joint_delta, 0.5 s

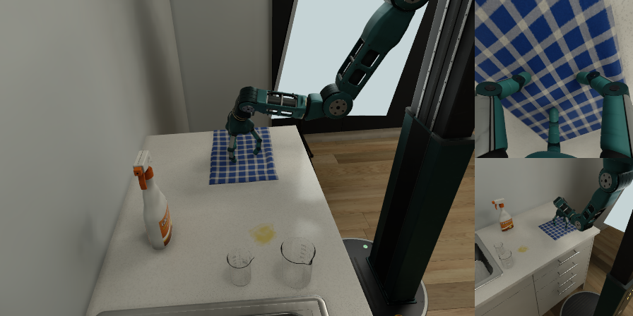R joints 6 19 82 -33 -78 -123, 516 -103 16, 0 0 -100, -46 89 0, 85, tips 0 -51 152, 44 25 153, -44 25 152. Torso joints 821. Camera 548 929 688, -1 -83 -56, -100 5 -5

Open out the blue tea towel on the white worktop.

R501498496497506502499t500500500i500500500m502499500
